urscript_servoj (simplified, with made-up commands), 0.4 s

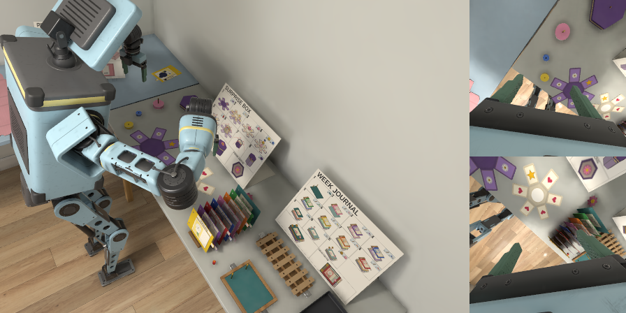R joints 131 71 -107 126 -79 92 -6, 358 -328 314, 1 0 -100, 86 -50 1, 110. L joints 80 58 -59 125 -94 105 91, 373 266 257, 0 -1 -100, 47 -88 1, 94. Torso joints 491. Base. Camera -120 -1046 1267, 46 49 -74, 82 -56 13
right: servoj([2.2816, 1.2393, -1.8728, 2.1943, -1.3727, 1.5991, -0.1074])
right: rq_move(0)
left: servoj([1.3921, 1.0134, -1.0343, 2.1894, -1.6475, 1.8252, 1.5969])
left: rq_move(37)
set_torso([0.491])
set_base([0.000, 0.000, 0.0000])

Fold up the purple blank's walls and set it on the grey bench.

right: servoj([2.2827, 1.2400, -1.8718, 2.1949, -1.3719, 1.5994, -0.1073])
left: servoj([1.2998, 0.7436, -1.1635, 2.0769, -1.8772, 1.7649, 1.8891])
left: rq_move(67)
